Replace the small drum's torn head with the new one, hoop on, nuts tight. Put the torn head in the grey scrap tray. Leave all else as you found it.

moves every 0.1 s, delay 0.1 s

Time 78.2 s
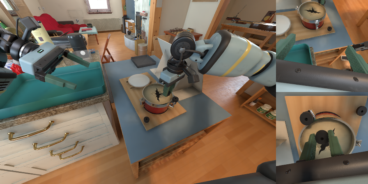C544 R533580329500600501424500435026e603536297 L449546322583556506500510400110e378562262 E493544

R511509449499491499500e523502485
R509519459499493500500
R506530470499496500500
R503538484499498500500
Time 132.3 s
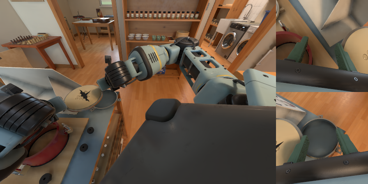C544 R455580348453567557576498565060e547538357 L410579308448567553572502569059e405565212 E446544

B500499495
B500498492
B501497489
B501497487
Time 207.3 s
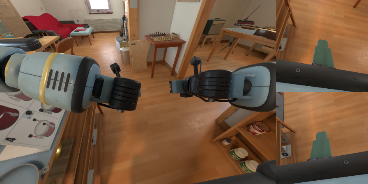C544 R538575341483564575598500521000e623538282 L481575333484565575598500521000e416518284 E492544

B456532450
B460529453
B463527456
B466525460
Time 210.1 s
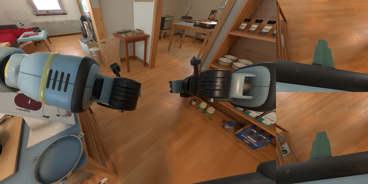C544 R538575341484564575598500521000e621538281 L481575333484565575598500521000e414518282 E492544

B483533501
B482535501
B481536500
B481537500
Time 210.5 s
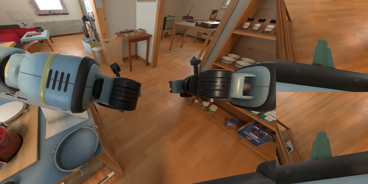C544 R538575341484564575598500521000e621538281 L481575333484565575598500521000e414518282 E492544

B481538500
B481538500
B481538500
B480539500
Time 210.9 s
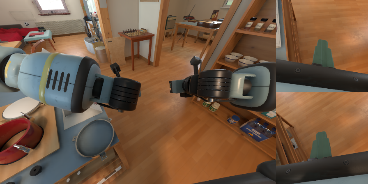C544 R538575341484564575598500521000e623538282 L481575333484565575598500521000e416518284 E492544

B480539500
B480539500
B480539501
B480539501
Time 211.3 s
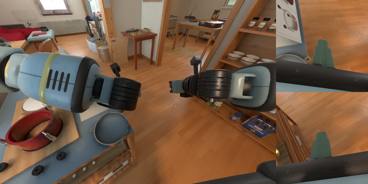C544 R538575341484564575598500521000e623538282 L481575333484565575598500521000e416518284 E492544

B480539500
B481538500
B481537500
B482537500
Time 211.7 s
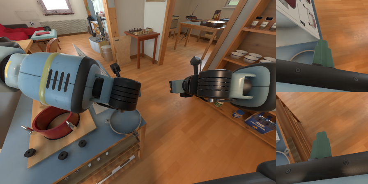C544 R538575341484564575598500521000e623538282 L481575333484565575598500521000e416518284 E492544

B482536500
B483534500
B483533500
B484532500
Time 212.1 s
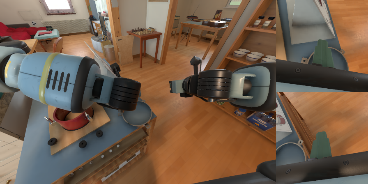C544 R538575341484564575598500521000e621538281 L481575333484565575598500521000e415518282 E492544

B485530501
B485528501
B486527500
B487525500
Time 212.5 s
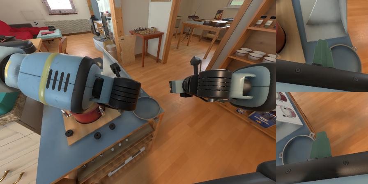C544 R538575341484564575598500521000e623538282 L481575333484565575598500521000e416518284 E492544

B488523500
B489521500
B491519500
B492517500
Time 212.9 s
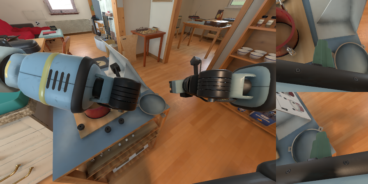C544 R538575341484564575598500521000e623538282 L481575333484565575598500521000e416518284 E492544

B493514500
B494512500
B495510500
B496508500
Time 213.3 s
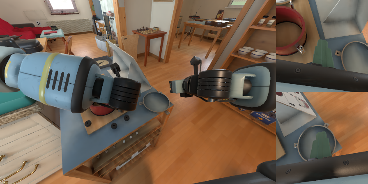C544 R538575341484564575598500521000e623538282 L481575333484565575598500521000e416518284 E492544

B497505500
B498503500
hold
hold
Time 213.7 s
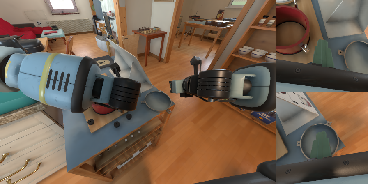C544 R538575341484564575598500521000e623538282 L481575333484565575598500521000e416518284 E492544

hold
B500502501
B501506505
B503513510
B504520514
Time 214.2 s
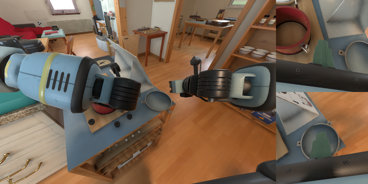C544 R538575341483564575598500521000e622538282 L481575333484565575598500521000e416518284 E492544

B505525518
B506529522
B507532524
B507533525
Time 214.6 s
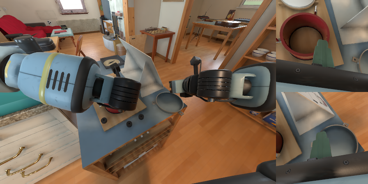C544 R538575341484564575598500521000e623538282 L481575333484565575598500521000e416518284 E492544

B506533525
B506532525
B506530523
B505526519
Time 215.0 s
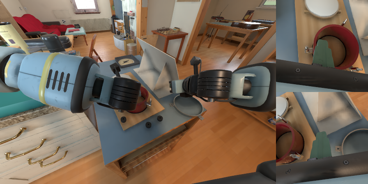C544 R538575341484564575598500521000e623538282 L481575333484565575598500521000e416518284 E492544

B504521515
B503515512
B502508507
hold
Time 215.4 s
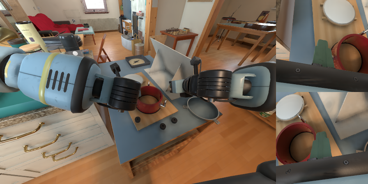C544 R538575341484564575598500521000e623538282 L481575333484565575598500521000e416518284 E492544

hold
hold
hold
hold
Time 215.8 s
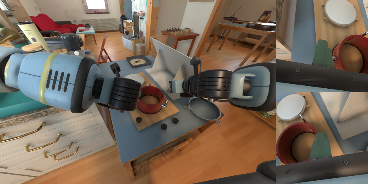C544 R538575341484564575598500521000e623538282 L481575333484565575598500521000e416518284 E492544

R494502509500499500500 L497505510500498500500
R488505520500498500500 L495509521499497500500
R482508530499497500500 L493513529499496500500
R477509536499495500500e477502520 L491514532500495499500
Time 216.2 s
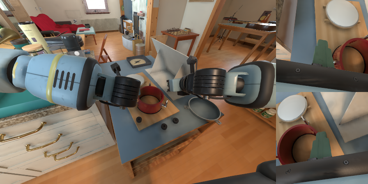C544 R536576346483564575597500523000e620539285 L480577338482565574597501523000e416520284 E492544

R476509538500495500500e475500520 L491515533500494499500
R476509538500495500500 L492514533499495500500
R476510539500495500500 L492514532499495500500
R475511539500495500500 L491515532500495500500
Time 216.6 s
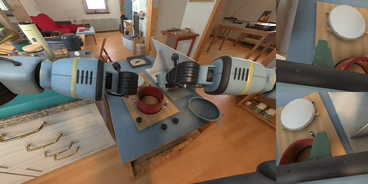C544 R525581362478565572596500529000e610540293 L476584352476566571595500531000e420526287 E492544

R475509539500495500500e470503517 L492514533500495500500
R475509539500495500500e467502516 L491515533500495499500e515513506
R477509539500495500500e466504515 L492515532500495499500
R479511539500495500500 L492513533500494500500
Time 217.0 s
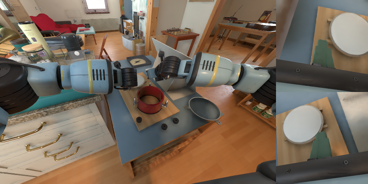C544 R514585379473566570593500537000e596542301 L472590367471567569592500539000e425533289 E492544

R483513537500495500500 L492514533500495500500
R489515535500496500500 L493513531500495500500
R495517532500496500500 L494510523500496500500
R499517529500495500500 L497507515501498500500
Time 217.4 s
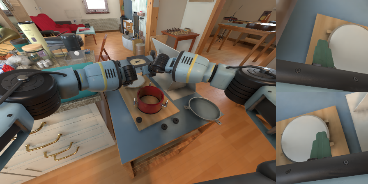C544 R506592395468567567590500543000e581546306 L468596381465567565588500547000e436541290 E492544

R501515524501496500500 L498503508501499500500
R502513518501498500500 L499501503
R502508511500499500500
R501503505500499500500
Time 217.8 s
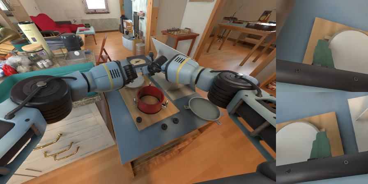C544 R506599406464567565588500548000e570551307 L467598385464567565587500549000e440544290 E492544

R501500502 L501500500
hold
hold
hold
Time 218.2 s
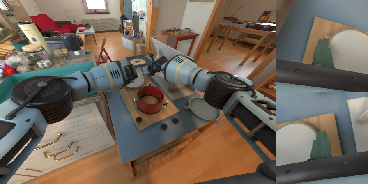C544 R506599407464567565587500549000e568552307 L467598385464567565587500549000e441544290 E492544

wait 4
R503509501 L498509499
R506518502 L497518499
R505521502 L499519500
R502516501 L502513501
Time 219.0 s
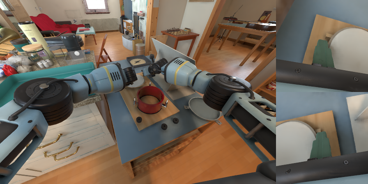C544 R508603407464567565587500549000e568554307 L467602385464567565587500549000e441547290 E492544

R498510499 L505507502
R495505498 L506501503
R494502497 L506500503
R494501496 L506501503
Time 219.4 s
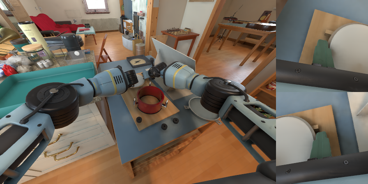C544 R507608407464567565587500549000e567557307 L468605386464567565587500549000e444550290 E492544

R491501495 L507501502
R489501495
R488501495
hold
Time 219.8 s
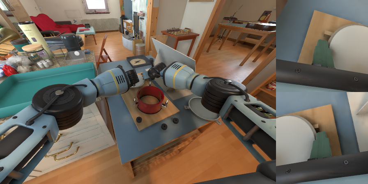C544 R507608407466567566588499548000e567556307 L468605387462567564587501550000e446551290 E492544

hold
hold
R488495495 L508494501
R486487495 L507487501
R483478494 L505478499
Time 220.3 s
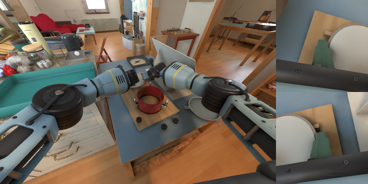C544 R507608406466567566588498548000e568556307 L468605387462567564586501550000e446550290 E492544

R480473491499498502500 L502473497500502498500
R477470490e498481502 L500470497
R477471490 L500471496
R477470490 L501470496
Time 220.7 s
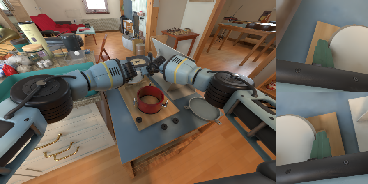C544 R504597405466567566588498547000e568550307 L465594386461567563586502551000e440543290 E492544

R479471487499498502500 L502471494500503498500
R485474479499501502500 L508474490500506498500
R493479470499504502500 L515478484500508498500
R502488462499506503500 L523486479501511498500
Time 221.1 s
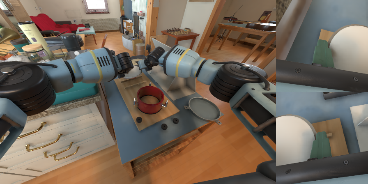C544 R501585401468567566589498545000e571542307 L462583382462567564587502549000e432534290 E492544

R508495457499507503500 L529494477501513497500
R511498455499508502500 L532498476500514497500e489487496
R510499456499508502500 L533498476500514497500e492489497
R509501456499507503500 L533498475500513497500e493492497
